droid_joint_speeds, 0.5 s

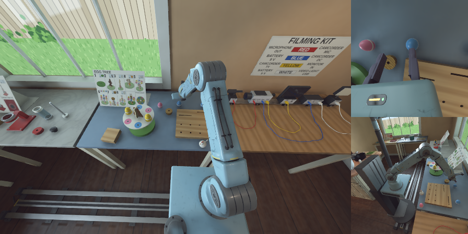R joints -13 52 2 92 67 2 110, 709 174 126, 54 18 -82, 29 -96 -2, 52. Torso joints 577. Base. Head 2 53. Camera 14 187 777, 61 2 -80, 4 -100 0

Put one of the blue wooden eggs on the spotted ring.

[-0.13, 0.18, -0.27, -0.16, 0.08, 0.08, 0.13, 0.27, 0.000, 0.000, 0.000, 0.000, 0.00, 0.00]
